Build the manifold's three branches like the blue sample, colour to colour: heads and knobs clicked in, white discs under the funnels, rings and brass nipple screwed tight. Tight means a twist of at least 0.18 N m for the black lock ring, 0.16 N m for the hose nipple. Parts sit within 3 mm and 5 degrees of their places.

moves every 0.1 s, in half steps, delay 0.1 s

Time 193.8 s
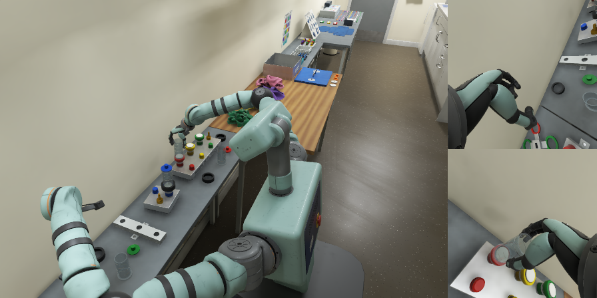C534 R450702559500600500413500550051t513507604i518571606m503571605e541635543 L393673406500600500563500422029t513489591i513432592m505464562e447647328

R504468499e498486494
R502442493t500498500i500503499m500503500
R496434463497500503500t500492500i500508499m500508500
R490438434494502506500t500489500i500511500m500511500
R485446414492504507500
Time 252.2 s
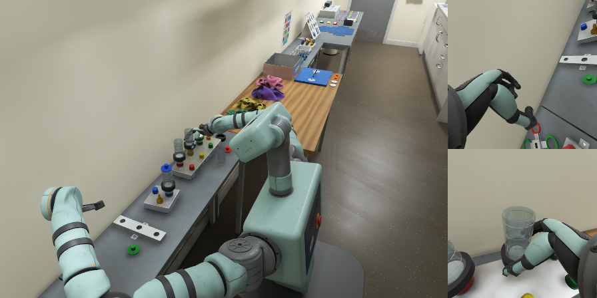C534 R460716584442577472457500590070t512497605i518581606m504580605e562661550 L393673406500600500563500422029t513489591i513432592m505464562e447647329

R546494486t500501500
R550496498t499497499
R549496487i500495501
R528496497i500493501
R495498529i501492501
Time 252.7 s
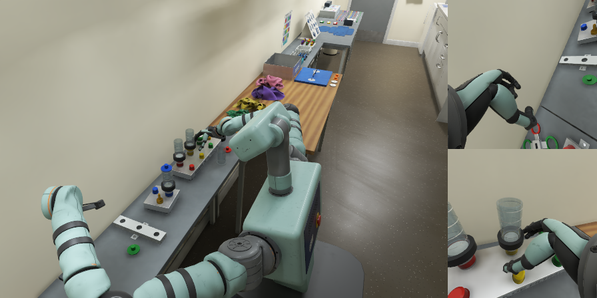C534 R471716581442577473457500591071t513499604i517585605m504580605e572656549 L393673406500600500563500422029t513489591i513432592m505464562e447647328

R470498553i501494500
R460498561i500499500
R466498537i500502500
R480496496i500503500
R480496473t501504501
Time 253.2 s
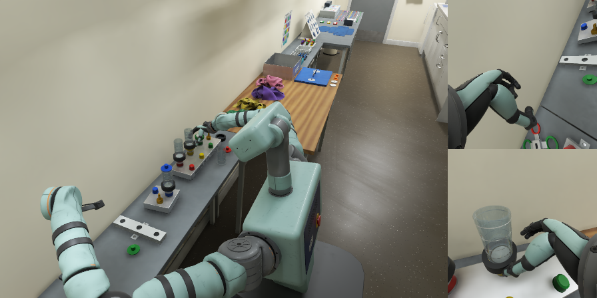C534 R464716591443577472457501590072t511495604i518579605m504580605e563661550 L393673406500600500563500422029t513489591i513432592m505464562e447647329

R469498471t503504501
R478498467t504505501
R507498453t504507502
R535498460
R546494486t500501500
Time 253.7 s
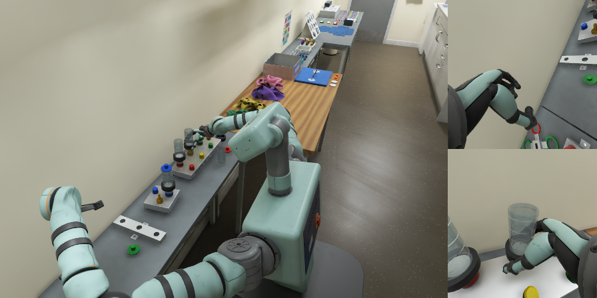C534 R462716581443577473457500590069t513499605i518581605m504581605e563660550 L392673406500600500563500422029t513489591i513432592m505464562e447647329

R547496496t499499499
R547498488i499495501
R529496498i500493502
R497496528t500499500i500492502e478500503 Le497502503
R481498538i500494501
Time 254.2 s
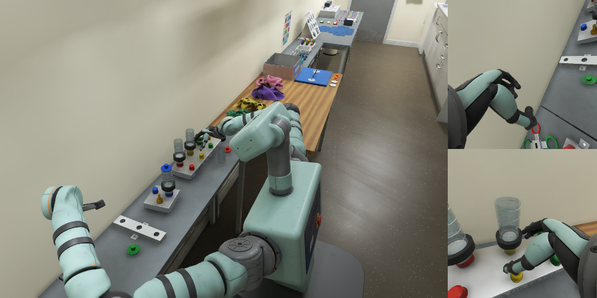C534 R471716582442577473457500590069t513499604i518581605m504580605e572655549 L393673406500600500563500422029t513489591i513432592m505464562e447647328

R488498521i500499500
Ri500502499
hold
Ri500502500
hold
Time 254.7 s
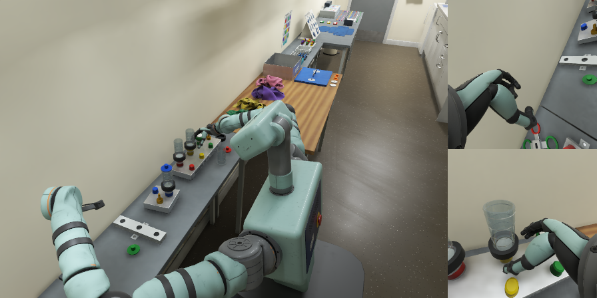C534 R469716586442577472457500590069t513498604i518580605m504580605e568656550 L393673406500600500563500422029t513489591i513432592m505464562e447647328

R499496503
R481496526
R467498539
R470498512
R480496479
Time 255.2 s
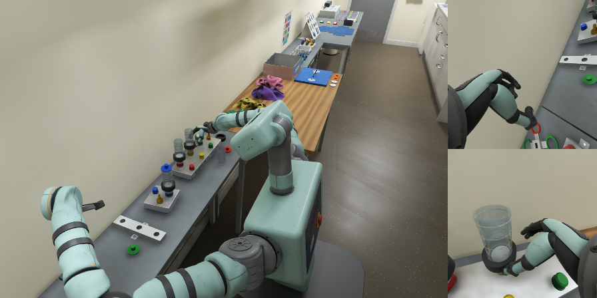C534 R464716591443577472457501590074t511494604i518581606m504580605e563659550 L393673406500600500563500422029t513489591i513432592m505464562e447647329

R475496471t503505501
R471498472t504506502
R491498461t504507502
R520498453t504508502
R541496471t501503500
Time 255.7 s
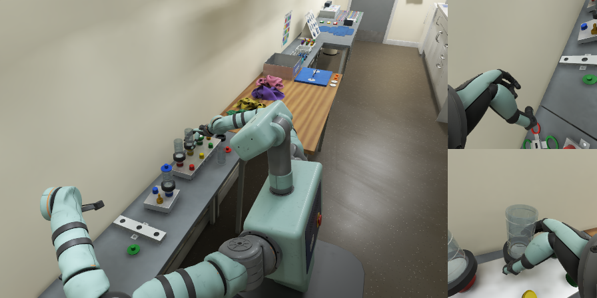C534 R461716582443577472457500590069t513498605i518581606m504580605e561659550 L392673406500600500563500422029t513489591i513432592m505464562e447647329

R549494494t500499500
R548496492t499498499
R540496488i500494501
R513498513i501492501
R483498542i501492501
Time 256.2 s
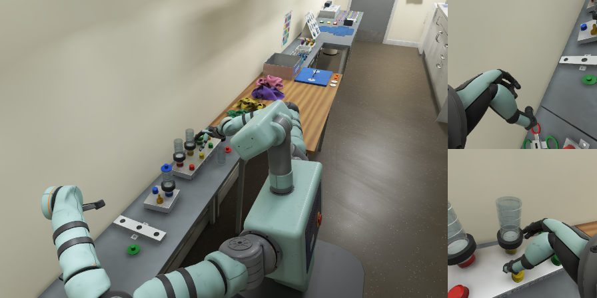C534 R472716581442577473457500590070t513499604i517583605m504580605e571654549 L393673406500600500563500422029t513489591i513432592m505464562e447647328

R465498559i500498500
R459498554i500501500
R470496517i500502500e465510502
R482494479e481490500 Le503494503
R475496471t503504501i500501500
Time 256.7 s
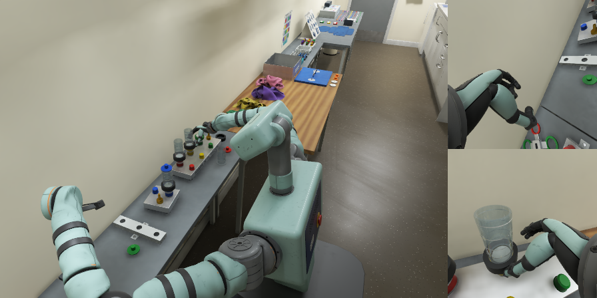C534 R464716590443577472457501590073t510495603i518580605m504580605e562658550 L393673406500600500563500422029t513489591i513432592m505464562e447647329

R469498473t504505501
R493498460
R522498452t504507502
R541496473t501502501
R549496496t500499500
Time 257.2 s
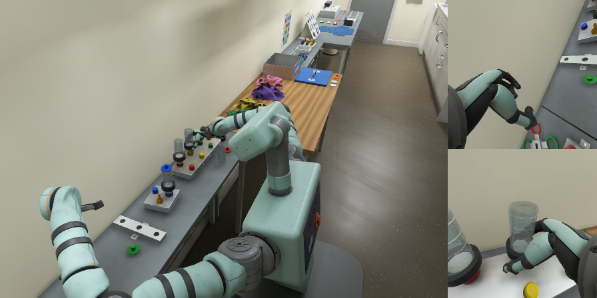C534 R463716581442577473457500590070t514499605i518582605m504582605e563656550 L392673406500600500563500422029t513489591i513432592m505464562e447646328

R548496492t499498500
R540496488i500494501
R513498513
R483498542i500492501
R463498557i500497500
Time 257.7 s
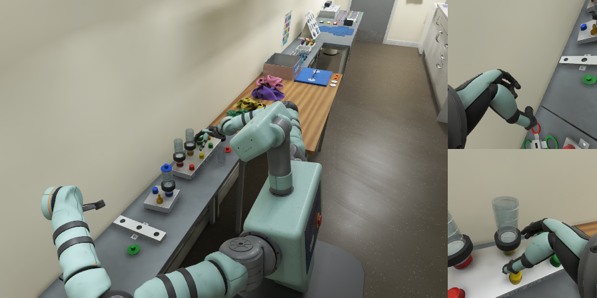C534 R471716583442577472457500590070t513498605i518580605m504580605e570653549 L393673406500600500563500422029t513489591i513432592m505464562e447646328

R459498552i500501500
R472496516
R483496481e481494500
R475496471t502507501i500501500e477492500
R471496472t503508501e477496500
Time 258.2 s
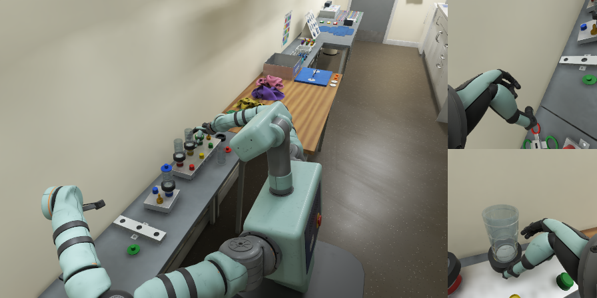C534 R463716588442577472457500590075t510493604i518580605m504580605e561656550 L393673406500600500563500422029t513489591i513432592m505464562e447646328

R493498460t504509501
R521498450t505510501
R541496471t502503500
R549496496t500499500
R549498494t499497500i500496501
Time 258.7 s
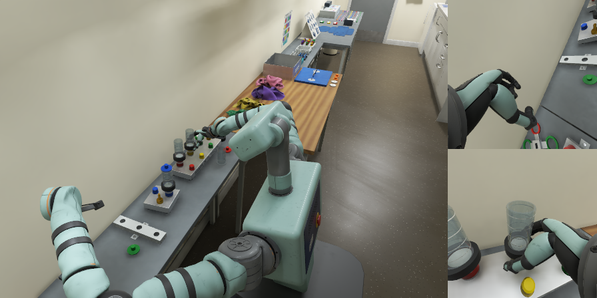C534 R465716581442577473457500590070t514501604i518585604m504583605e564653550 L393673406500600500563500422029t513489591i513432592m505464562e447646328

R540496488i500494501
R512498511i500493501
R485498537i500492501
R483498531i500497501
R494496513i500501500
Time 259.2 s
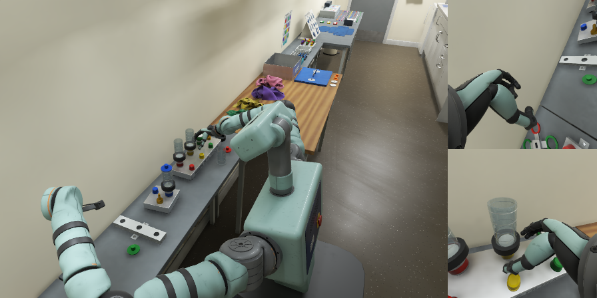C534 R469716585442577472457500590068t513498604i518578605m504580605e567652549 L393673406500600500563500422029t513489591i513432592m505464562e447646328

hold
Ri500502500
hold
hold
R481498524
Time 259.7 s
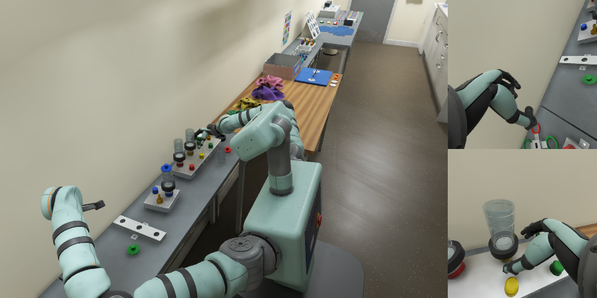C534 R469716586442577473457500590069t513498604i518581606m504580605e565652549 L393673406500600500563500422029t513489591i513432592m505464562e447646328

R464498542
R469496515
R482496479e478486499
R474498469e470480498
R469498471t503505501
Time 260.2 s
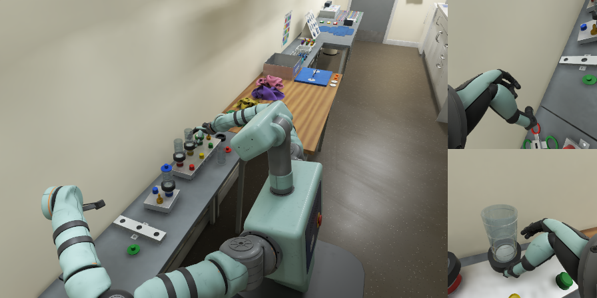C534 R463716588442577472457500590073t510495603i518581606m504580605e559653550 L393673406500600500563500422029t513489591i513432592m505464562e447646328

R491500461t505506502
R520498453t505507502
R539496472t502503501
R547494494t500499500
R549496494
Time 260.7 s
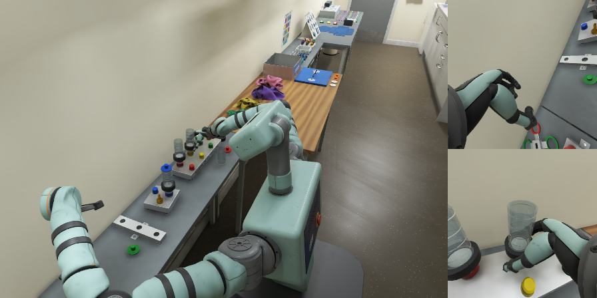C534 R465717581442577473457500590071t514500605i519585605m504583605e563651549 L393673406500600500563500422029t513489591i513432592m505464562e448646328

R542498488i499494501
R514500510i499492501
R485500541i500491501
R466496554i500496500
R461494554i500501500
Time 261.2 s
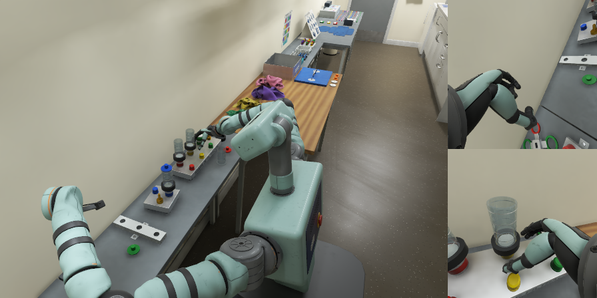C534 R469717586442577472457500590068t513498605i517578605m504580605e565649549 L393673406500600500563500422029t513489591i513432592m505464562e448646328

R471496527
R483498489t500502500
R481498470t501506501
R469496471t503507501
R472496480500496500500t504507501e472494499
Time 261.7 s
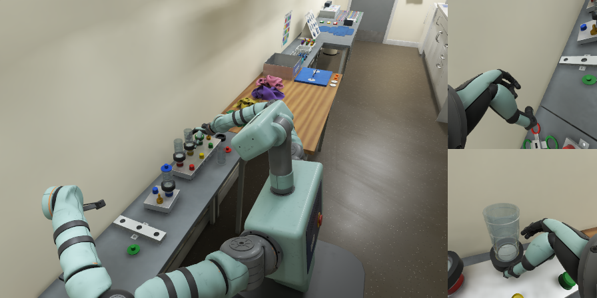C534 R462717588442577472457500590074t509493603i517580605m504580605e557651549 L393673406500600500563500422029t513489591i513432592m505464562e448646328

R486498490500488500500t506509502e490516501
R497496497500482500500t507509502e510538505
R501496497500476500500t507510502
R503494497501472502500
R505492496499472503500t505510501
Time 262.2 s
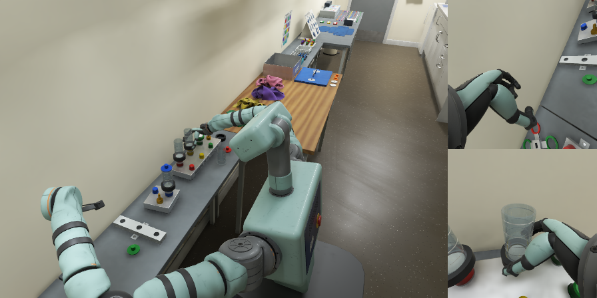C534 R459717585448577463443501582071t513496604i517580605m504580605e557656550 L393673406500600500563500422029t513489591i513432592m505464562e447646328

R505492496499470503500t502507501i500499500m500498500
R504492494500468500500t499501500i500495500m500495500
R506494494500470500500t497498500m500495500e481542500
R507496495501472502500i500495500m500495500e478544499
R507498495500474500500i500495500m500495500e475538494
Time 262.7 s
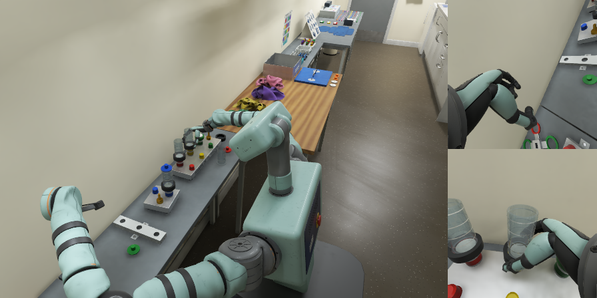C534 R460716584460577450422500563064t514499605i517576605m504576605e556667550 L393673406500600500563500422029t513489591i513432592m505464562e447646328

R504498494500482500500i500495500m500495500e475528496
Ri500495500m500500501
Rt500508501i500495500m500498500
Rt500527500i500484499m500492499
Rt502545493i500472495m500485497
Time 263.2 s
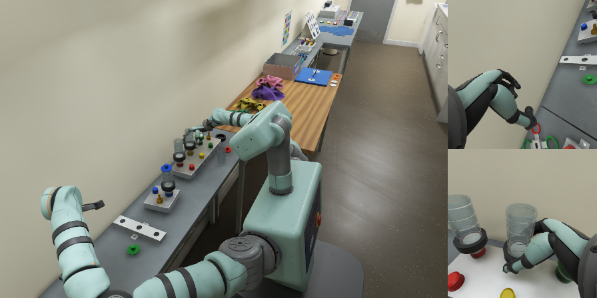C534 R461716583465577446416500554058t513501605i517572605m504573605e553672550 L393673406500600500563500422029t513489591i513432592m505464562e448646328

Rt504551485i500466491m500482496
hold
R502496499500500500500t505550482i498466489m500480495
hold
hold
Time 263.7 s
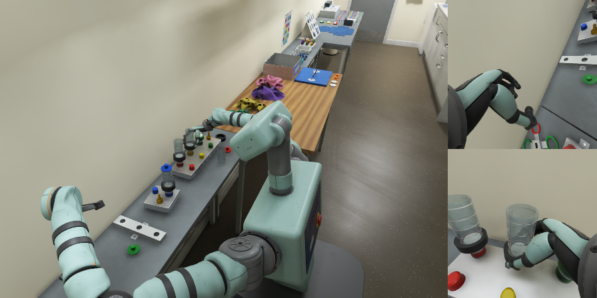C534 R461716583466577446416500554048t513508606i523564605m502572605e553672550 L393673406500600500563500422029t513489591i513432592m505464562e448646328

Rt505548481m502476493
Rt504545485i493474491m502478494
Rt503537490i493478494m502481496
R504498499t503536491i493479494
R504504501t504541488i495475493m502479495
R504508501t505546484i496472490m502477493
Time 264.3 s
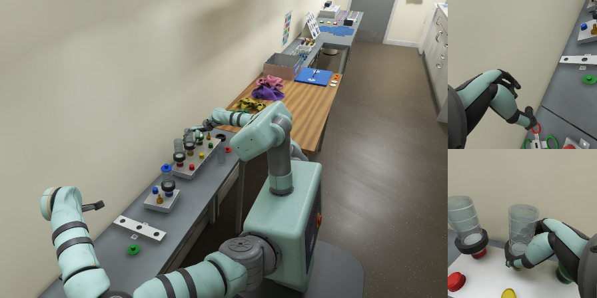C534 R461716583465577446416500554048t513508605i521565605m502572606e553672550 L393673406500600500563500422029t513489591i513432592m505464562e448646328

R504514501t506548482i496470489m502476493e491520499
R503520501e490524497
R502522499i495469489e490518497
Rt503548481i494470489m500478494
hold
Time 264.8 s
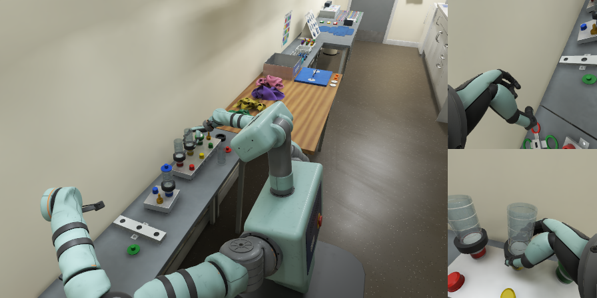C534 R461716583464576446416498554047t516508605i524565605m504572605e553675549 L393673405500600500563500422029t513489591i513432592m505464562e447646328

hold
R505510502
R506502504t503538490i498476494m503484497
R506500504t501513499i500491499m502494500
R505496502t501500500i501500500m501500500e497506499
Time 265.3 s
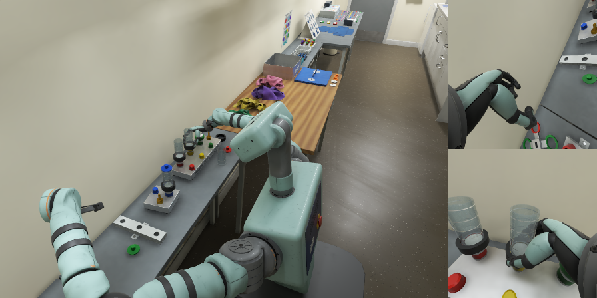C534 R460716582464576446416498553048t513508605i518566605m500572605e553675549 L392673405500600500563500422029t513489591i513432592m505464562e447646329

R504494501t500499500i500502500m500501500e495510498
R506492500t500499500i499503500m500502500e494506500
R504494499t500499500i499503500m500502500
Rt500495499i499506500m500505500
Rt500491499i499513500m501510500
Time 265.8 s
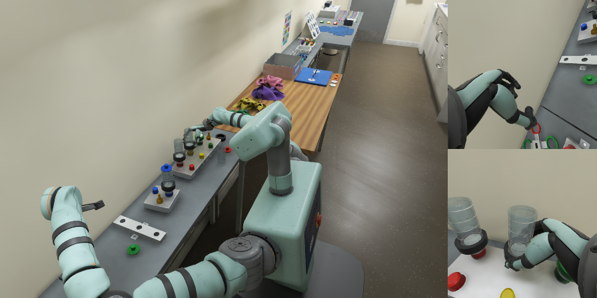C534 R461715583465577446416500554053t514505605i520568605m501575606e554676549 L393673406500600500563500422029t513489591i513432592m505464562e447646328

Rt499492499i498516499m502510499
Rt499496500m502505500
Ri499501500m502500500
Rt499501500m501497500
R501496496t500501500i500496501m500496500
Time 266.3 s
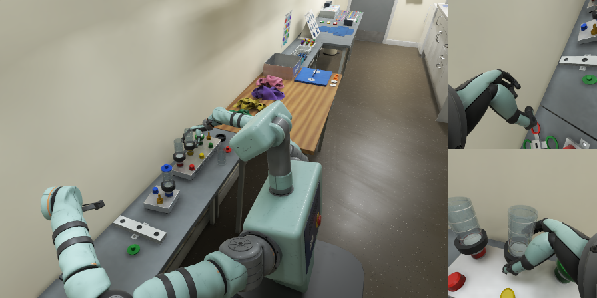C534 R461715583465577446416500554074t513497604i518583605m503585605e554676549 L393673406500600500563500422029t513489591i513432592m505464562e448646328

Rt500501500m500496500
Ri500499500
hold
hold
R501500497
R503504497t500504500i500498500m500498500
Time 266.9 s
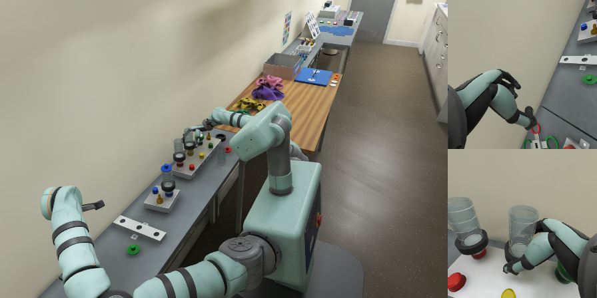C534 R461715583465577446416500554068t513499604i518580605m503580605e554676549 L393673406500600500563500422029t513489591i513432592m505464562e448646328

R504504499t500506500i500495500m500495500
R502502499t500506500
Rt500506500i500495500m500495500
Rt500506500i500495500m500495500
Rt500505500i500495500m500495500
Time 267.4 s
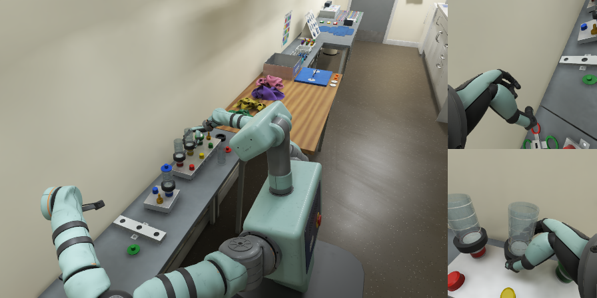C534 R461717583465577446416500554056t513506604i518574605m503574606e553677549 L393673406500600500563500422029t513489591i513432592m505464562e448646328

Rt500510500i500494500m500497499
Rt502530495i500481498m500491498
Rt504547484i499469493m500484496
Rt505551479i499466491m501481496
Rt506552478i499464490m501479496
R502496499t506551477m501479495
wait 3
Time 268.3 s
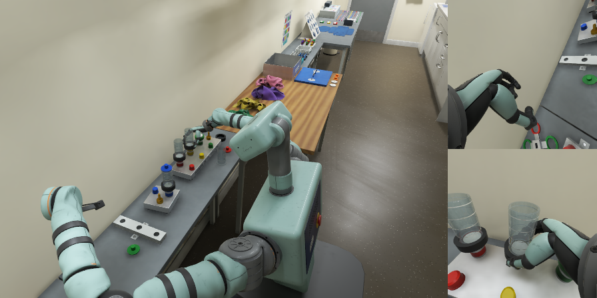C534 R461717583466577446416501554050t513509605i521571605m504573605e553677549 L393673406500600500563500422029t513489591i513432592m505464562e447646328

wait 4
R501500497
R501504497
R501510497
R501516497
R499516498t506552477
hold
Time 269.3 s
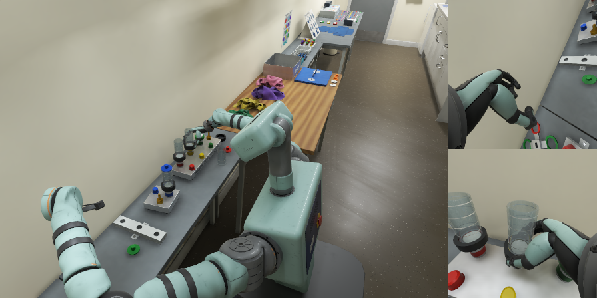C534 R461717583465577446416500554050t514509604i522571605m504572605e553677549 L393673406500600500563500422029t513489591i513432592m505464562e447646328

hold
R502516499499516498500
R503520497499532498500
R503522497499536498500
R503526497499536498500
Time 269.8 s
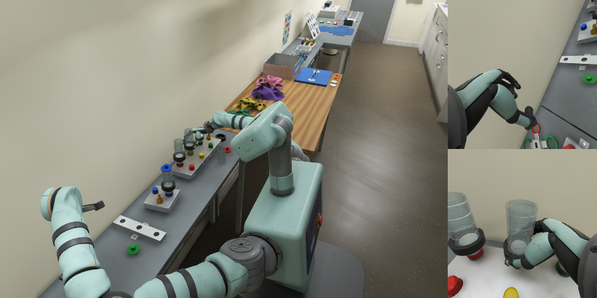C534 R461718583459577451423499563050t516508604i523570605m505572604e557676550 L393673405500600500563500422029t513489591i513432592m505464562e447646329

R501526497499538496500
R501524497499538496500
R503524497499538496500
R503524497497538497500e494462500
R503522497497536497500e494486500
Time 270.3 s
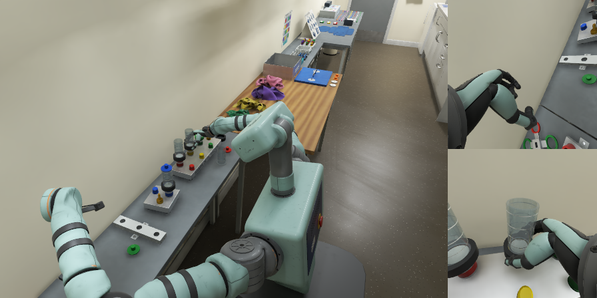C534 R461718583445577468449499586050t516508605i524570605m505572604e562664550 L393673405500600500563500422029t513489591i513432592m505464562e447646329

R503520497497534499500
R502520499499524498500
R502520499
hold
hold
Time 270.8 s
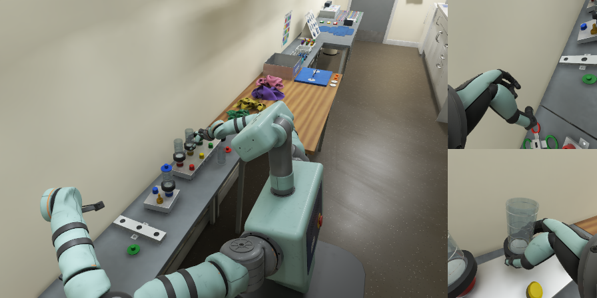C534 R461718583438576481470499595050t516509605i524570605m505572604e563662550 L393673405500600500563500422029t513489591i513432592m505464562e447646329

R502510499
R502500499t501542486i494474494m499485497
R502498499t500515499i498491500m500495500
R503496501t501500500i501500500m501500500
R504496501t502499500i502501500m501501500
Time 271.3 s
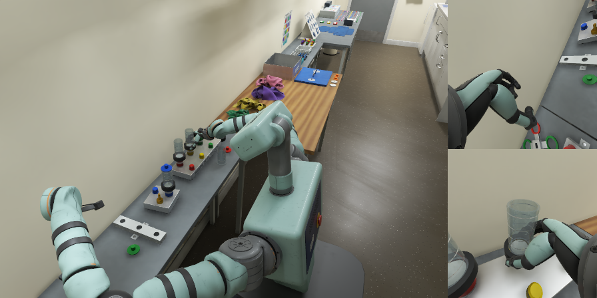C534 R461718583439577481470500595052t514507605i523571606m505573605e563661550 L393673406500600500563500422029t513489591i513432592m505464562e447646329

R504494499t502499500i501502500m500502500
Rt501499500i500502500m500502500
Rt501496499i499506500m500505500
Rt499490499i497510500m499511501
Rt498492500i496509500
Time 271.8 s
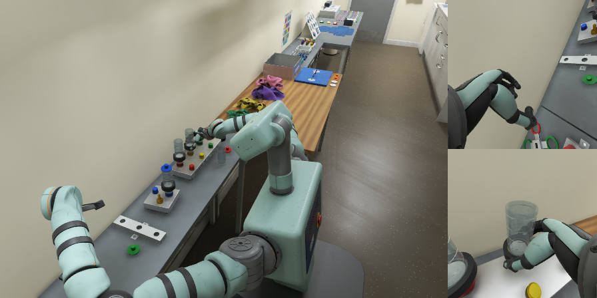C534 R462717583439577481470500595061t516503604i524576606m505577605e564661550 L393673406500600500563500422029t513489591i513432592m505464562e448646328

Rt497497500i496504499m499505500
Ri497499500m499499500
Rt499502500i498497500m499497500
R502498499m499496500
Rt499501500i499499500
Rm500498500
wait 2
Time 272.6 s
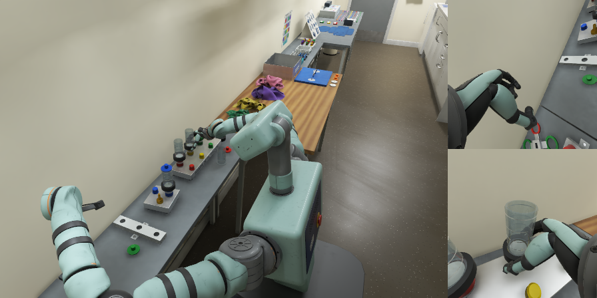C534 R461718583439577481470500595069t513499604i518580605m503580605e564661550 L393673406500600500563500422029t513489591i513432592m505464562e448646328

R523482505
R546466511
R560458513
R561458513t500505500i500498500m500497500
R553470505504494492500t500506500i500495500m500495500
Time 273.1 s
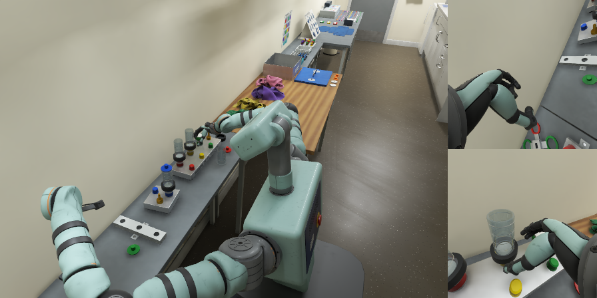C534 R471711586439577481470500596068t513499604i518580605m503580605e571655549 L393673406500600500563500422029t513489591i513432592m505464562e448646328

R541486496509490484500m500495500
R537496489511486477500i499500500m500499500
R537500485514484472500t500511500i500494500m500497500
R538502482515482471500t500501500i500498500m500498500
R538504482515482471500
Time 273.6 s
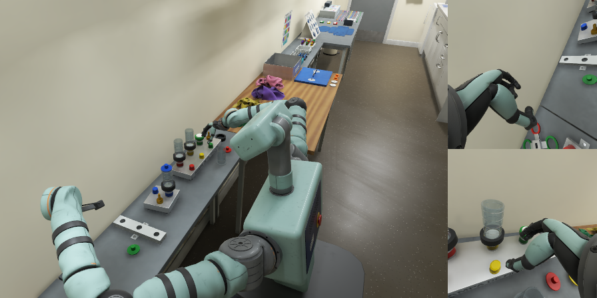C534 R483709585456589484459497591053t513508604i517573606m503575605e578647547 L393673406500600500563500422029t513489591i513432592m505464562e447646328

R538504481514482472500t500496500
R538504481514482472500
R536504481515482471500
R535504484516484473500
R531504485514484474500
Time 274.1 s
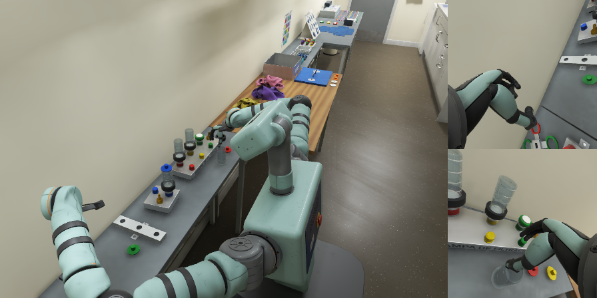C534 R494711580484598492444497583055t513505604i518573605m503574605e582644544 L393673406500600500563500422029t513489591i513432592m505464562e448646328

R527506486514484474500
R523510488509488482500
R518512492503494490500
R511508494
hold
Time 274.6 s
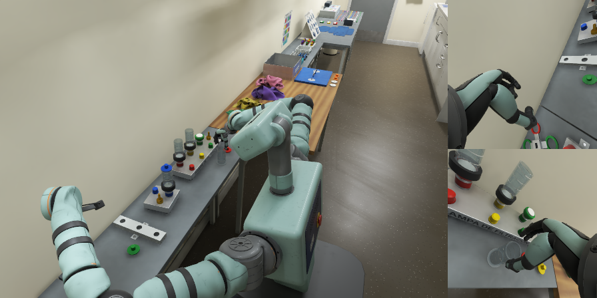C534 R500715578500600500435500576055t513505604i518573605m503574605e583642544 L393673406500600500563500422029t513489591i513432592m505464562e447646328

hold
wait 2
R502516499
R503536501501500502500
R503540501
R502534499t500504500i500498500m500497500
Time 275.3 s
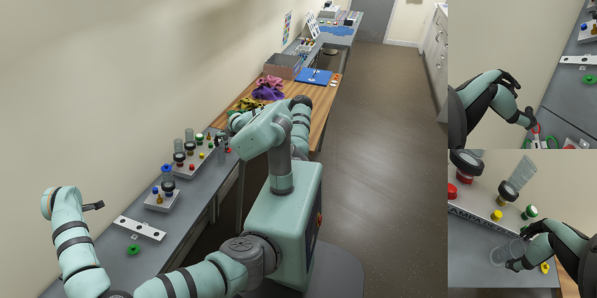C534 R501719578500600500435500576055t513505604i518573605m503574605e582644544 L393673406500600500563500422029t513489591i513432592m505464562e448646328

R501522497t500506500i500496500m500495500
R501510497i500496500m500495500
R501502497t500505500i500495500m500495500
Rt500504500i500495500m500495500
Rt500504500i500495500m500495500
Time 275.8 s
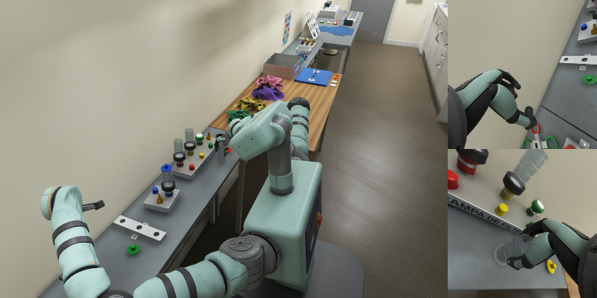C534 R501725578500600500435500576045t513511604i518569605m503568605e581646545 L393673406500600500563500422029t513489591i513432592m505464562e447646328

Rt500504500i500495500m500495500
Rt500499500i500495500m500499500
Rt499500500i500499500
Rt500505499i500498499m500498499
Rt501511499i500496499m500497499
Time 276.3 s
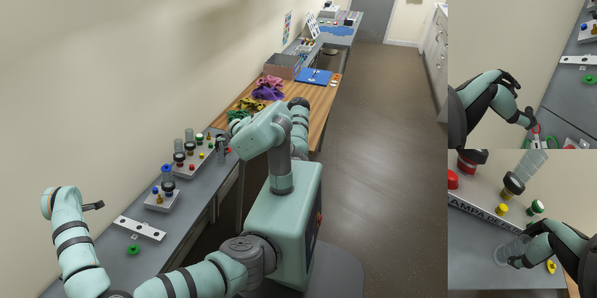C534 R501725578500600500435500576039t512512604i518564606m503565606e581646545 L393673406500600500563500422029t513489591i513432592m505464562e447646328

R502492499t501512498i500494499m500496499
R497468503t501511499
R491440510t501511499i500493499m500495499
R475422526
R457414542
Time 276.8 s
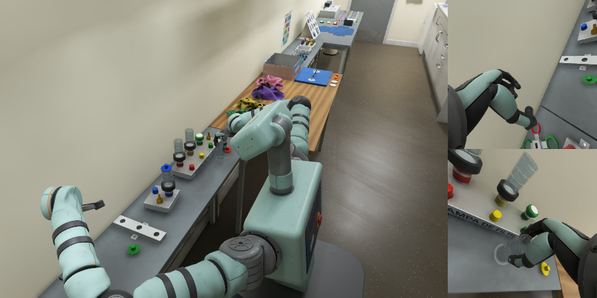C534 R499717580500600500435500576037t513514604i518563605m503564605e581645545 L393673406500600500563500422029t513489591i513432592m505464562e447646328

R449416549502500499500
R444420553
R440430559
R437442564e412522516
R439460563
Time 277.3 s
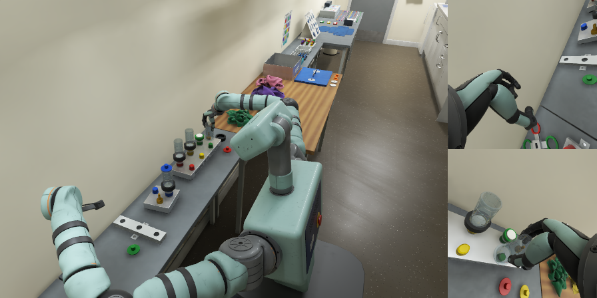C534 R483696595500600500435500576037t513514605i518563605m503564605e570649548 L393673406500600500563500422029t513489591i513432592m505464562e447646328

R443478556
R460500537
R479512520
R494508508
hold
